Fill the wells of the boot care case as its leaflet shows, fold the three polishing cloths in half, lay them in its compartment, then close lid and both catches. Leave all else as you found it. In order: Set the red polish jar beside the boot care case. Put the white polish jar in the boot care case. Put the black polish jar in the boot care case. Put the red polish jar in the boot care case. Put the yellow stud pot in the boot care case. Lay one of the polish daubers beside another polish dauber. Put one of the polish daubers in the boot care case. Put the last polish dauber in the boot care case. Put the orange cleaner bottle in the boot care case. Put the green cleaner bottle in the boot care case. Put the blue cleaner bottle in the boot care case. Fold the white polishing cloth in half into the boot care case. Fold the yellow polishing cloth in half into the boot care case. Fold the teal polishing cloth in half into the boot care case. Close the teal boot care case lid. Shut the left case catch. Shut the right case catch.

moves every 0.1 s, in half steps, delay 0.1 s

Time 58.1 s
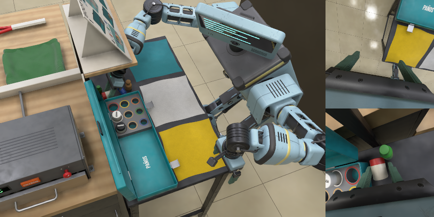C555 R450814484462587470464516592046e503755569 L571764372500600500464500593110e646727370

R500500497498500501496
hold
R502500499
R502500499
hold
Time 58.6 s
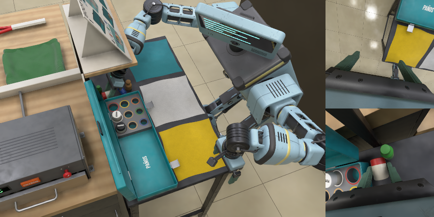C555 R450814483461587469464517592042e503755569 L571764372500600500464500593110e646727370

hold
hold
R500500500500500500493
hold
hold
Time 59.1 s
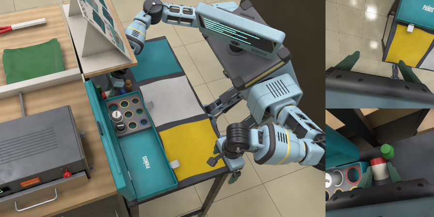C555 R450814483461587469464516592040e503755569 L571764372500600500464500593110e646727370

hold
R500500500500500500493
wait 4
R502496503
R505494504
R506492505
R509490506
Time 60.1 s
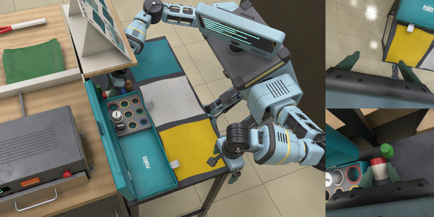C555 R451813484461587469464516592040e503755570 L571764372500600500464500593110e646727370

R509490506
R509492506
R506494505
R506492505
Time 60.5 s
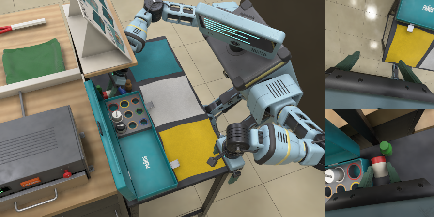C555 R452811485461587469464516592039e503754572 L571764372500600500464500593110e646727370

hold
R501498502
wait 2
R500500503
R499498506503500500500
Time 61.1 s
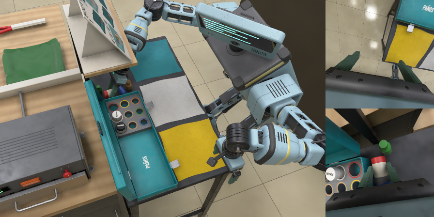C555 R453810486461587469464517592039e503754573 L571764372500600500464500593110e646727370

R498498511506500501500
R496498515508500504500
R494500522511500504500
R495498526511500504500
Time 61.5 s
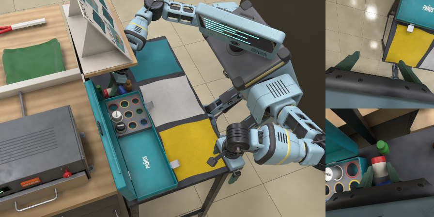C555 R453810488460587472463513592039e503753573 L571764372500600500464500593110e646727370

R493498528511500504500e502486509
R492500529510500503500e503488508
R492500529507500502500
R490502527507500502500
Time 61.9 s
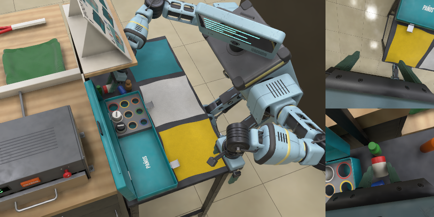C555 R451810494458588480463504593039e504751576 L571764372500600500464500593110e646727370

R492502523
R495504516504500502500
R497504510
R500504503
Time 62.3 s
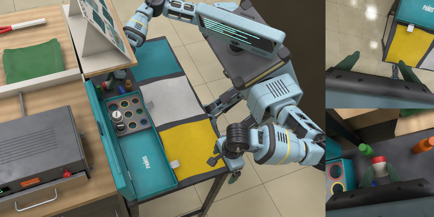C555 R450811499457588482463501593039e504751578 L571764372500600500464500593110e646727370

R500504500
hold
hold
hold
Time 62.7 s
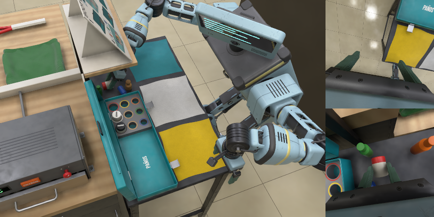C555 R450811499456588483463500593039e504751578 L571764372500600500464500593110e646727370

R498498501
R498498504
R496496511
R496492518
R493490528
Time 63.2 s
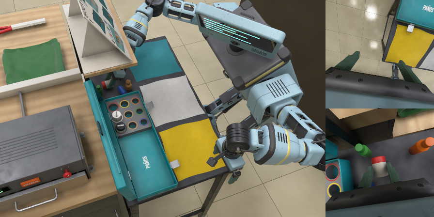C555 R449811500456588483463500593039e504751578 L571764371500600500464500593110e646727370

R492492533
R493494538
R494494542
R495496544e512494536 Le500502500
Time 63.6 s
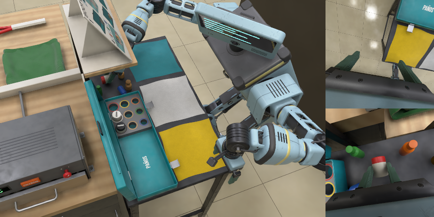C555 R448809508456588483463500593039e506751584 L571764372500600500464500593110e646727370

R496496545
R496496545
R498498547
R499498546
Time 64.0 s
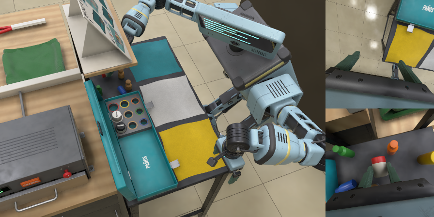C555 R447808518456588483463500593039e509750592 L571764372500600500464500593110e646727370

R502498546
R508500544
R513500540
R526498535500504500500
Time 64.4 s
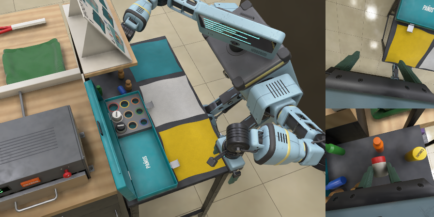C555 R448808527456588482463500593039e512752600 L571764372500600500464500593110e646727370

R538498531500506500500
R550500527500506500500e524496535
R556500525502506499500
R558500521502508499500
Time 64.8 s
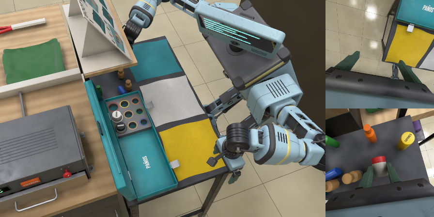C555 R457808534455588484467500594039e517752608 L571764372500600500464500593110e646727370

R558500521500510500500
R559500518500510500500
R558502517500510500500
R556502515500514500500
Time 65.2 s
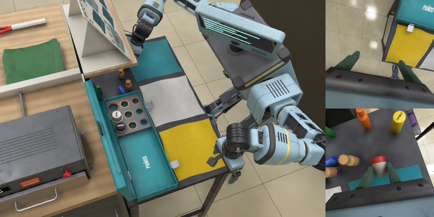C555 R469808538454588488473500596039e522753615 L571764372500600500464500593110e646727370

R555502514500516500500
R554502512500514500500e512498513
R551504512500512497500e510496510
R539504508500510497500
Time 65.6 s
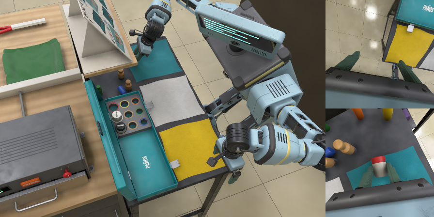C555 R483809541453588493485500599039e526753619 L571764372500600500464500593110e646727370

R529506506500508500500
R517508502
R507508502
R503506500
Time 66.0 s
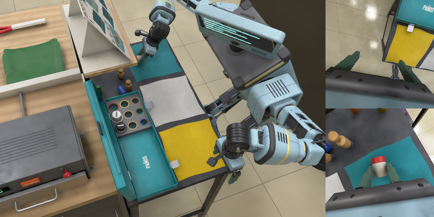C555 R487810542453588494488500599039e526754620 L571764372500600500464500593110e646727370

R503506500
hold
hold
hold
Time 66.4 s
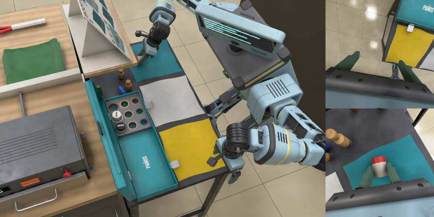C555 R487811542453588494488500599039e526754620 L571764372500600500464500593110e646727370

R498500501
R498502501
R500504500
hold
R502502499
hold
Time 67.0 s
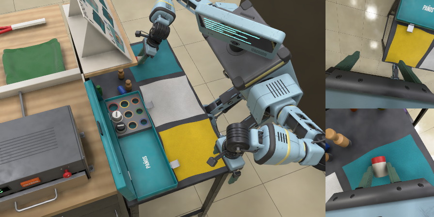C555 R487812542453588494488500599039e526754620 L571764372500600500464500593110e646727370

hold
R500502500500500500517
hold
hold
hold
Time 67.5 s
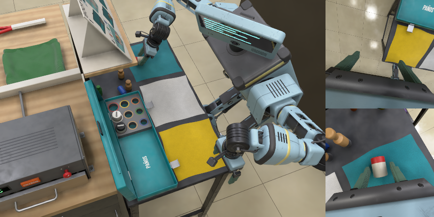C555 R487812542453588494488500599056e526755620 L571764372500600500464500593110e646727370

hold
hold
hold
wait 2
R500500500500500497500
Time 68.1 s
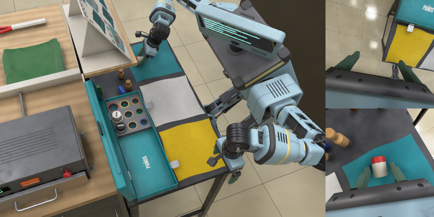C555 R487812542453588494488500599056e526755620 L571764372500600500464500593110e646727370

R498500501501500494500
R497498500502500489500
R497500500502500483500
R497500500503500478500
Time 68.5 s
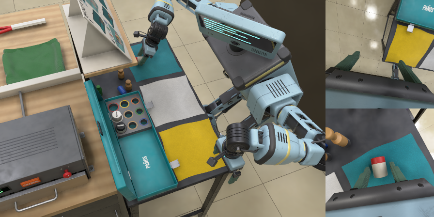C555 R487812542459591495488500599056e526754619 L571764372500600500464500593110e646727370

R496500501504500472500
R494500499504500469500
R497500500503502470500
R497500500503502470500e484488479
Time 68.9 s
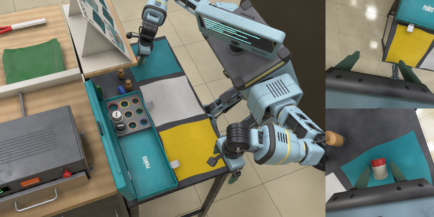C555 R486812542478598498488500599056e523753616 L571764372500600500464500593110e646727370

R497500500503500470500
R496500498506500471500
R497500500506500471500
R497500500503500470500
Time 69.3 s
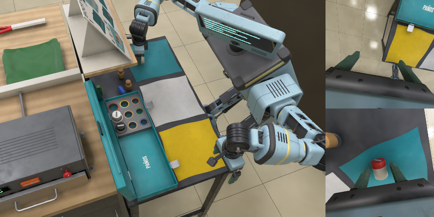C555 R485812542503600501489500599056e518751609 L571764372500600500464500593110e646727370

R497500500503500470500
R497500500503500470500
R494500499503500470500
R494500499504500469500
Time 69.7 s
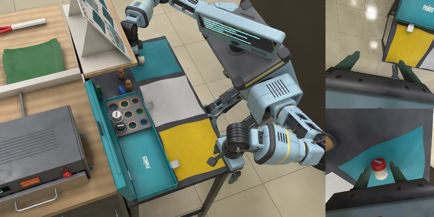C555 R485812542522598502489501599056e515751605 L571764372500600500464500593110e646727370

R497500500506500471500e480502463
R497502500504500472500
R497502500504500472500
R497502500503500470500
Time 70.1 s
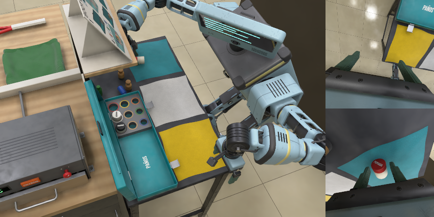C555 R484812541543590505489500599056e511752597 L571764372500600500464500593110e646726370

R497498500503500470500
R497500500504500475500
R497500500504500479500
R497500500502500486500
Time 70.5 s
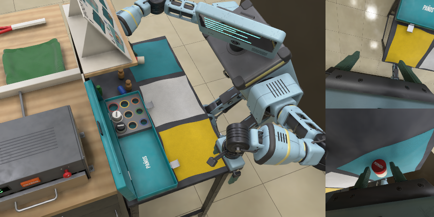C555 R483812541560580507489500599056e507756589 L571764372500600500464500593110e646726370

R498500501502500493500
Re498494494
R500500500500500500500
hold
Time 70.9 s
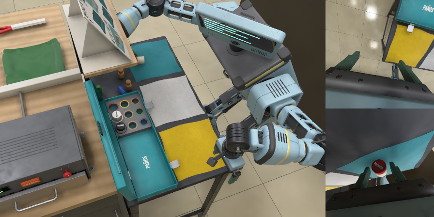C555 R483812541564576508488500599056e506757586 L571764372500600500464500593110e646727370

hold
hold
R503502500
R503506500
R504508499500500500497
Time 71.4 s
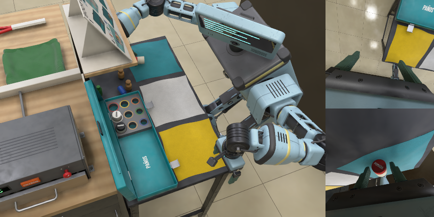C555 R483812541564577507488500599056e506756586 L571764372500600500464500593110e646727370

R504510499
R507510500
R507510500
R506510501
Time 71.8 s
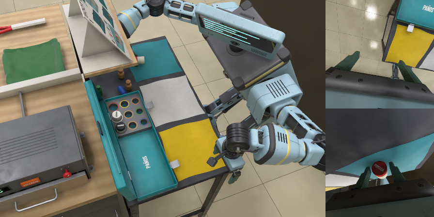C555 R484814541564577507489500599053e506757586 L571764372500600500464500593110e646727370

hold
hold
hold
R500502500500500500494
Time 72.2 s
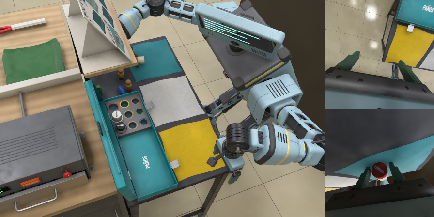C555 R485815541564577507489500599053e506758587 L571764372500600500464500593110e646727370

hold
R500500500500500500494
hold
R500500500500500500494
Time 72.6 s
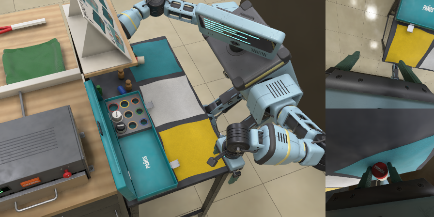C555 R485815541564577507489500599043e506758587 L571764372500600500464500593110e646727370

hold
R500500500500500500494
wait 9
R500496500
R500492500500500503500
R500486500500500507500
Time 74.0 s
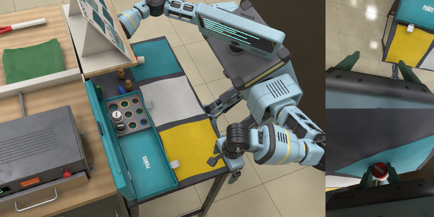C555 R485815541564577507489500599039e506758587 L571764372500600500464500593110e646727370

R500482500500500513500
R497480500496500515500
R497482500496500515500
R498488501498500511500
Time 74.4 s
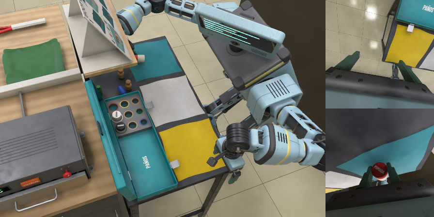C555 R484811541556583506489500599039e507755590 L571764372500600500464500593110e645727370

hold
R500498500501500502500
hold
hold
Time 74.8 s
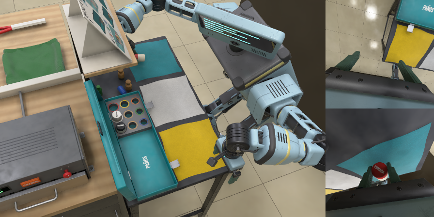C555 R484810541553585506488500599039e508754592 L571764372500600500464500593110e646727370

hold
R502500499498500501500
R503498498499500506500
R506494495500498513500e510484513
R510490493497498520500e512482523
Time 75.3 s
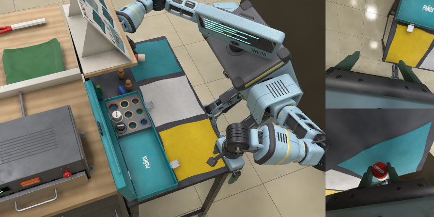C555 R485810541550586506488500599039e509754593 L571764372500600500464500593110e646727370

R514488489495498526500e517484532
R516488488494498529500e520480533
R516486488494496532500e521482534
R517486490496496531500e519486528
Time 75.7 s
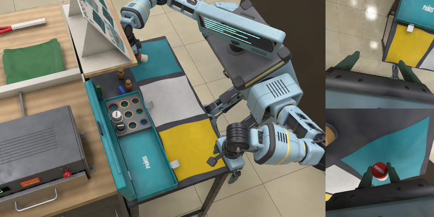C555 R488808539532595504486500599039e512749599 L571764372500600500464500593110e646726370

R515480486495496534500
R515484486496498531500
R512480483494496532500
R507484480494496532500
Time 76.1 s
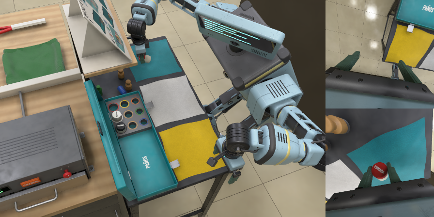C555 R491804536508600501484500599039e516747605 L571764372500600500464500593110e645727370

R500484473494494532500
R492486466493494530500
R488486461493492530500
R488484461493492530500
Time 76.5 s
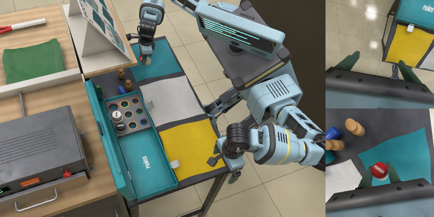C555 R491801530485599496480500598039e517745606 L571764372500600500464500593110e645727370

R488484461493492530500e495486486
R487484460491494532500e495482484
R487484460491494532500e494488485
R487484460491492532500
